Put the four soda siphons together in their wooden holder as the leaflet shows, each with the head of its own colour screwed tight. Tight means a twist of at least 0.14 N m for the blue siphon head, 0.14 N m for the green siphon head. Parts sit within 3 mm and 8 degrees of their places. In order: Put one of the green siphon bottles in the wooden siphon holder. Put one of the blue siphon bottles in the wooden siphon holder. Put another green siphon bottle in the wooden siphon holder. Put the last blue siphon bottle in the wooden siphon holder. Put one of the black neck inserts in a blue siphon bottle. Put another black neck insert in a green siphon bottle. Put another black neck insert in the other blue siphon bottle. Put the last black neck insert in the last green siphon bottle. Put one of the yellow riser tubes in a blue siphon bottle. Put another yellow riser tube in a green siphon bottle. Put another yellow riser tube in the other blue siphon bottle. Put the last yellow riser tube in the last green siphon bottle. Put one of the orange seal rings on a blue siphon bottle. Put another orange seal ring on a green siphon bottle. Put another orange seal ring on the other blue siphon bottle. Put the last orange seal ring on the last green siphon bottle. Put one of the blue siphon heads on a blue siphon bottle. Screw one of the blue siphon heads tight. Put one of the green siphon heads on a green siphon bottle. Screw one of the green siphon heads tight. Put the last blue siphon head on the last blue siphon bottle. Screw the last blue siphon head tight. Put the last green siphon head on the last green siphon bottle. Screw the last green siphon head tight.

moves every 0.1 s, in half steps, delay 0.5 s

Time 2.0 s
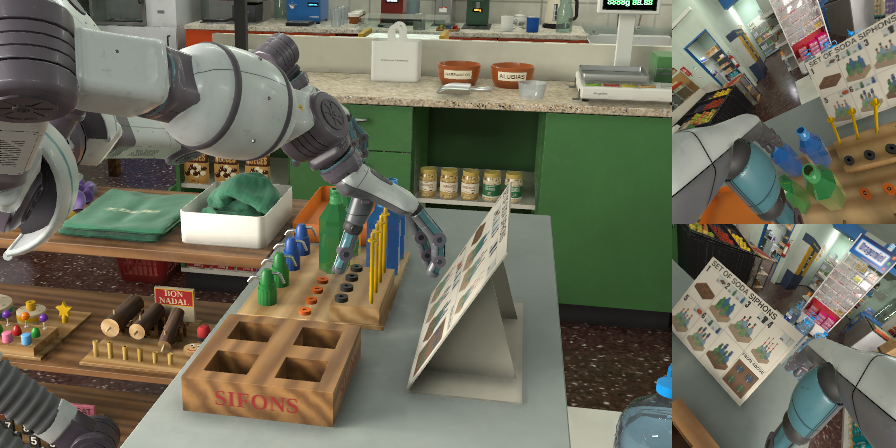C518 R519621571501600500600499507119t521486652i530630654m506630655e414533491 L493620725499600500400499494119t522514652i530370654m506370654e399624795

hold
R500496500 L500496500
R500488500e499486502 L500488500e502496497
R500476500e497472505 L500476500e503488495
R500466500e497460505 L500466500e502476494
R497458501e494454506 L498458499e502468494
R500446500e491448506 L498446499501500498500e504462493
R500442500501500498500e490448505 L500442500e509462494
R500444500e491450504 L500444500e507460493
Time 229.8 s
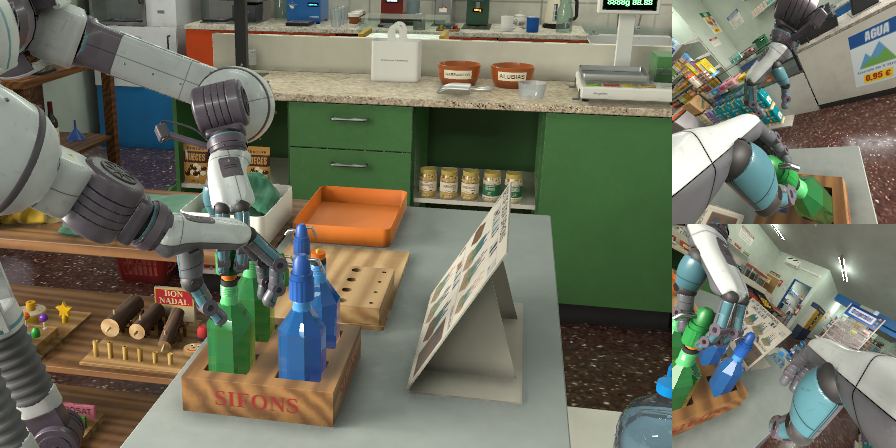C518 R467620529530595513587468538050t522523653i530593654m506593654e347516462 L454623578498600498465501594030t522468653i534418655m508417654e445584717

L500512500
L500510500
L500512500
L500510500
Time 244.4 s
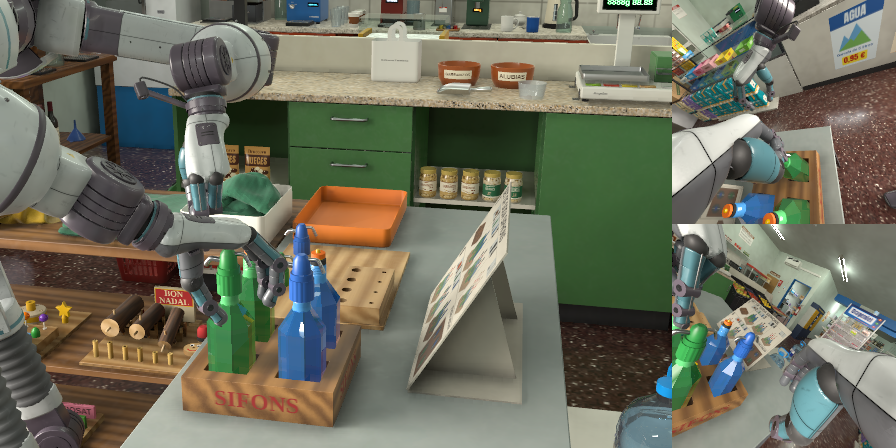C518 R467620529530595513587468538050t522523653i530593654m506593654e347516462 L443610592494598519469479593000t537404615i531374655m507450580e451562720

L502502508t492534529i504505502m500497539
L505508525t485577540i504508501m502455574
L511514550498500499500i503508500e481502556
L517520577497500498500t492544511i501509499e467506586
L523524598496500500500t497518501i500509500e454510606
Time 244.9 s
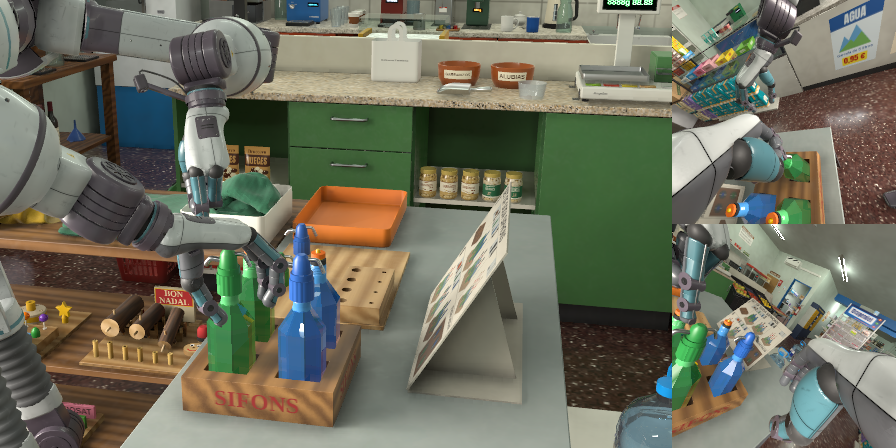C518 R467620529530595513587468538050t522523653i530593654m506593654e347516462 L443609592493598520469479593000t537402613i529368653m507450580e452561719

L522530607496502500500t499508500i500510500e443514611
L524528608t500504500i500510501e437510609
L523528605498500499500t500498500i500510500e431506603
L524530603497500501500t500498500i500510500e428504598
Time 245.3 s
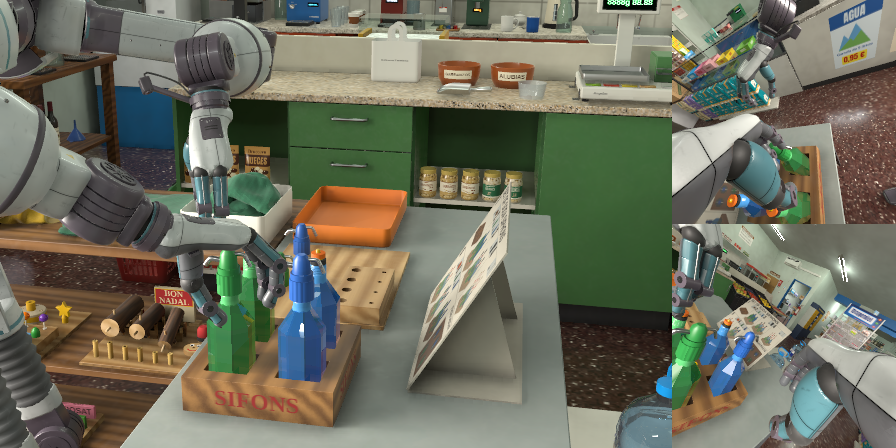C518 R467620529530595513587468538050t522523653i530593654m506593654e347516462 L444611599494598519469480593056t523472653i533379654m509411653e450561725

L524530603496500500500t500497500i500511500e424502594
L523530605i501500500m500501500e421500590
L525528606497500498500t501489499i500502500m500505500e419494581
L525530606t500499500i500503500m500500501
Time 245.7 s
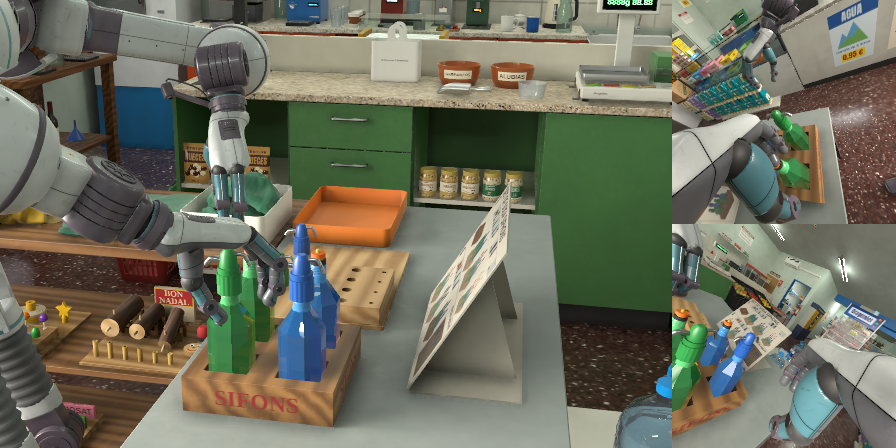C518 R467620530530595513587468538050t522523653i530593654m506593654e347516462 L449616621495599516470483594063t522482653i533392655m509405654e439563748

L522530607498502499500t500497500m500501500
L521528604497502501500t499505500i500503500m500497500
L523528605496500500500
L525530606
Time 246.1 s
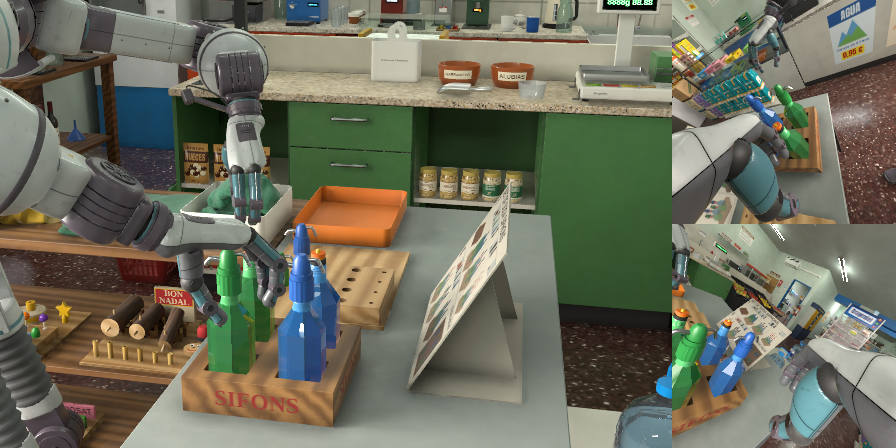C518 R467620529530595513587468538050t522523653i530593654m506593654e347516462 L454622642496599513470486594055t522479653i534400655m509406654e423564768

L525530606497500498500t500501500e433484542
L523530605
L523528605497500498500
L523528605
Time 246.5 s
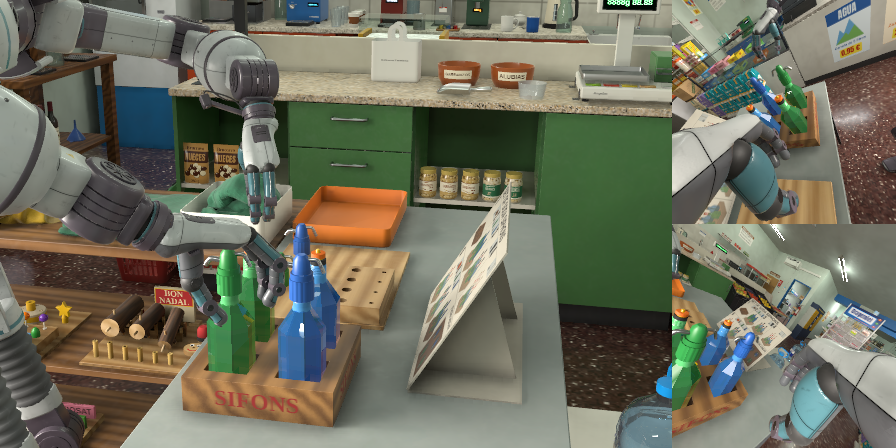C518 R467620529530595513587468538050t522523653i530593654m506593654e347516462 L459629664497599510471489595051t521477653i534405655m509406654e405563782

L523530605498500499500
L523530605496502500500
L523530605e461490516
L523528605498500499500e469490511
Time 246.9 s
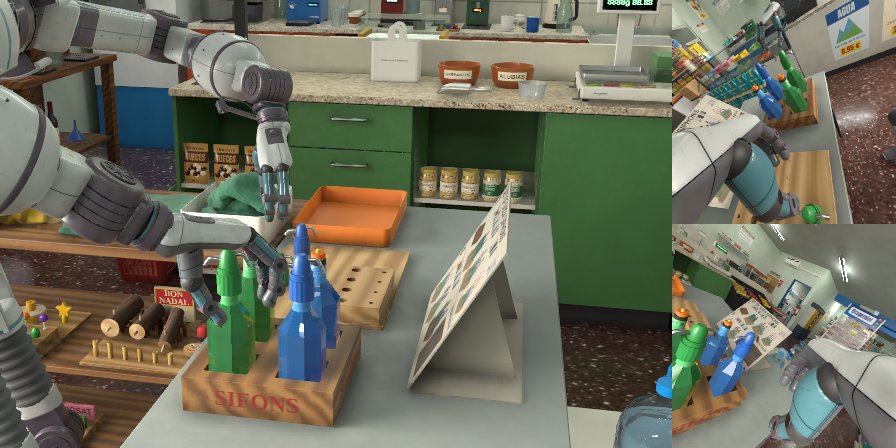C518 R467620529530595513587468538050t522523653i530593654m506593654e347516462 L464635686498600508470492595053t521479653i534405655m509405654e390560792

L523528605498500499500e473494509
L521532604497500498500e479502508
L521536601497500498500e485506505
L520540591498500499500
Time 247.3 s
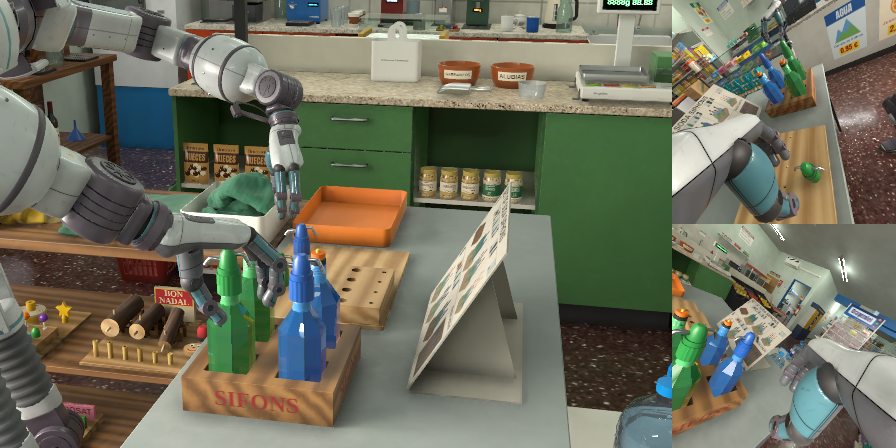C518 R467620529530595513587468538050t522523653i530593654m506593654e346516462 L469641708499600504471496596053t521479653i534405655m509405654e379559796

L517542570498500499500
L510544544
L503536521500500500500
L501522506
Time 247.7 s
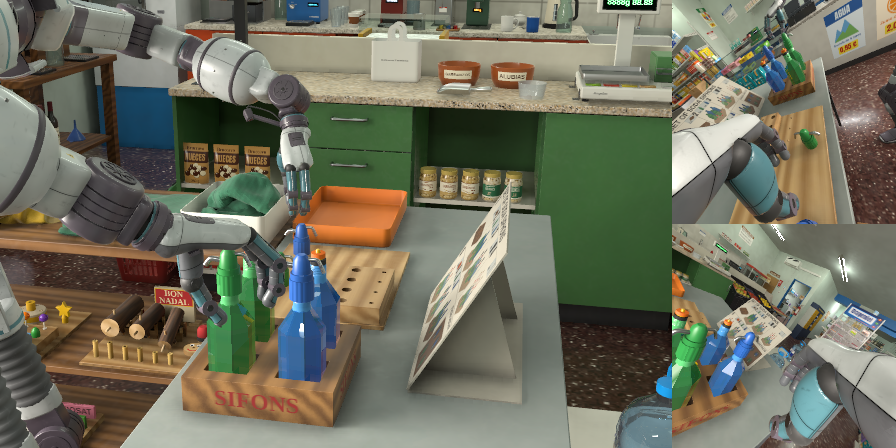C518 R467621529530595513587468538050t522523653i530593654m506593654e347516462 L474647729500600502471499596053t521479653i534405655m509405654e373558798

hold
hold
hold
L500524500
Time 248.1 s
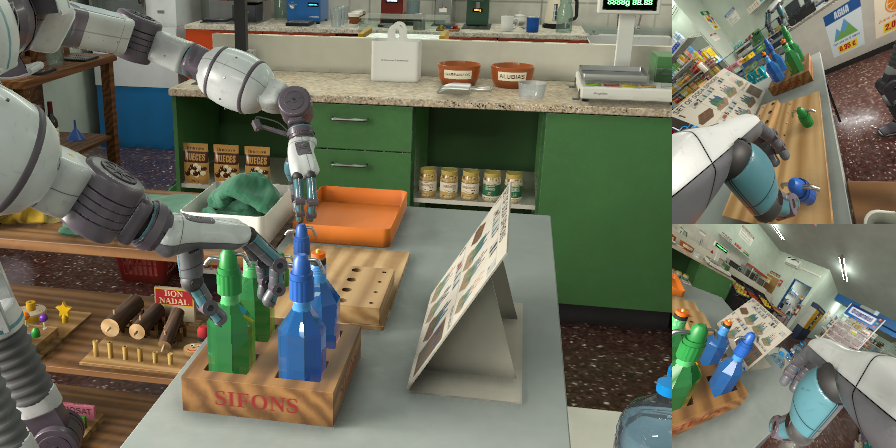C518 R467620529530595513587468538050t522523653i530593654m506593654e347516462 L476656742500600500471500596053t521479653i534405655m509405654e373561798

L500550500
L501572498
L502576501e519528486
L500564500e518522487
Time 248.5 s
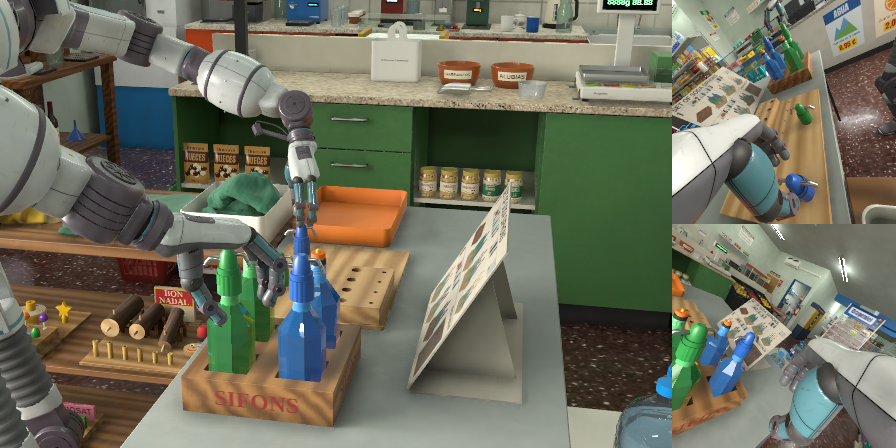C518 R467620529530595513587468538050t522523653i530593654m506593654e347516462 L476658743500600500471500596053t521479653i534405655m509405654e373562798

L498542499
L498520499
hold
hold
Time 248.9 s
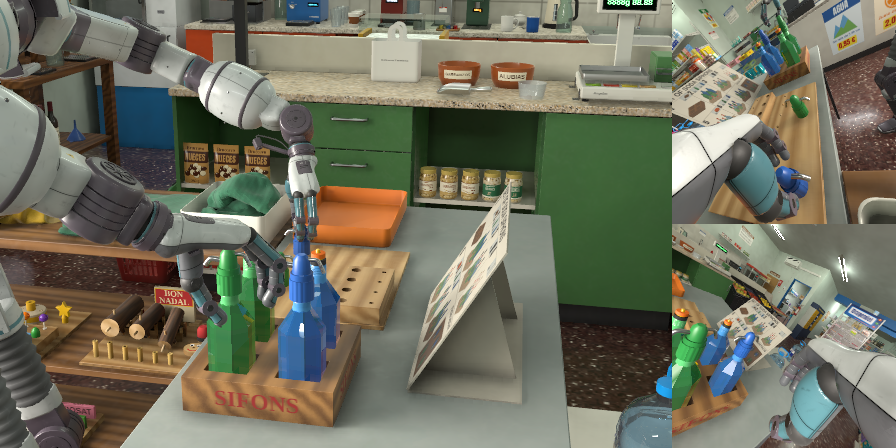C518 R467620529530595513587468538050t522523653i530593654m506593654e347516462 L477669742500600500471500596053t521479653i534405655m509405654e375566796

hold
L500502500t500498500i500502500m500502500
Lt500495500i500505500m500505500
Li500505500
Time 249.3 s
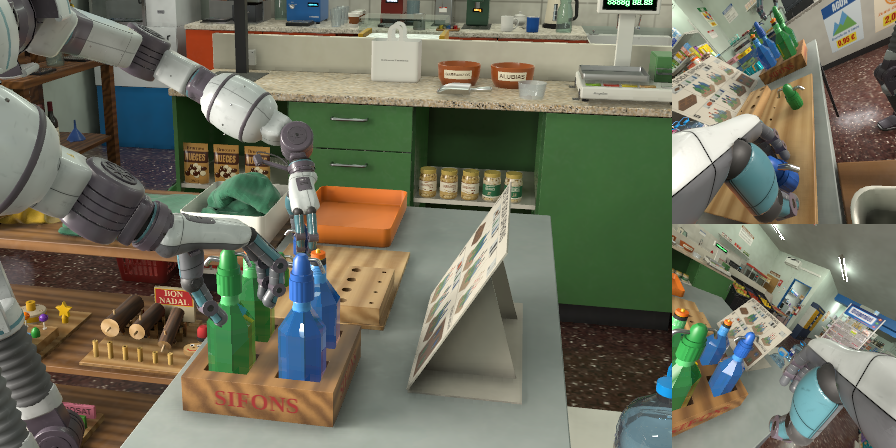C518 R467620529530595513587468538050t522523653i530593654m506593654e347516462 L476677742500600500471500596053t521479653i534405655m509405654e377570794

Lt500496500i500505500m500505500
Lt500496500i500505500m500505500
Li500505500m500505500
Lt500496500i500505500m500505500
Lt500496500i500505500m500505500
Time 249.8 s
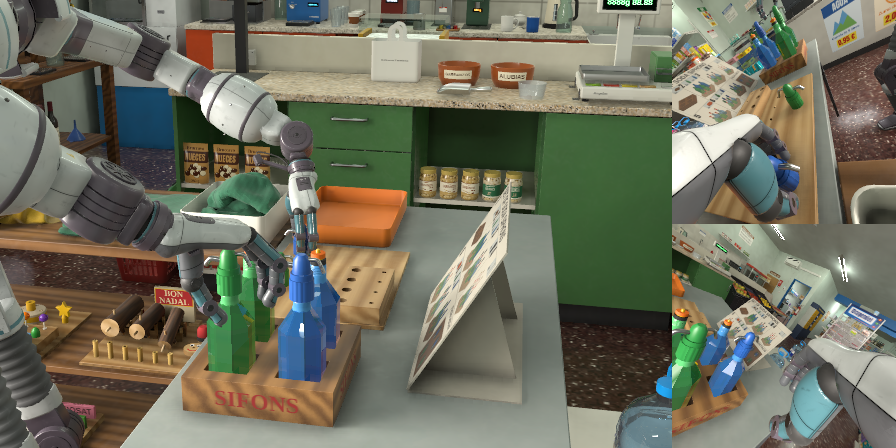C518 R467620529530595513587468538050t522523653i530593654m506593654e347516462 L476677742500600500471500596049t521477653i534407655m509407654e377570794

Lt500501500i500501500m500501500
Lt501488497i499506498m499505498
Lt502474493i498512496m499511495
Lt503464489i498517495m499516494
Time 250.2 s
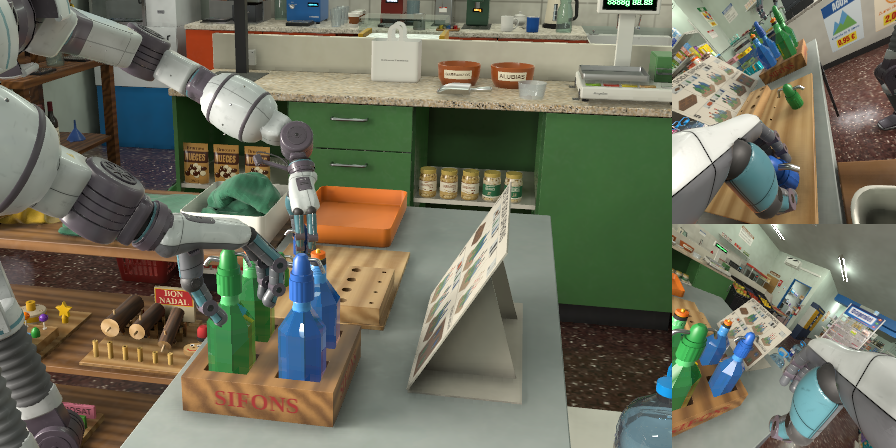C518 R467620529530595513587468538050t522523653i530593654m506593654e347516462 L476677742501600500471500596038t521472653i534414655m509414654e377570794

L500496500t503466489i498517495
L500480500t503466489i498519495m499516494
L500462496
L503442473
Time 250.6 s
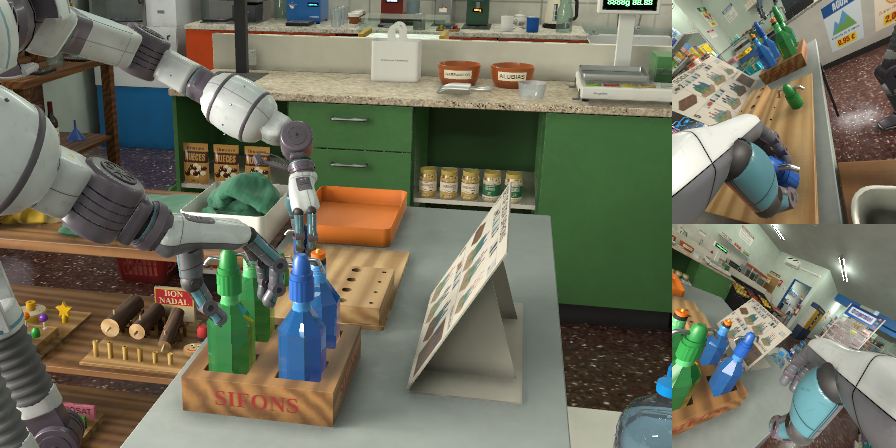C518 R467620529530595513587468538050t522523653i530593654m506593654e347516462 L476677742501600500471500596032t522470653i533417654m509417654e377570794

L503430450
L506428428e510476504
L510434414e520480499
L511442405499498502500e528488494
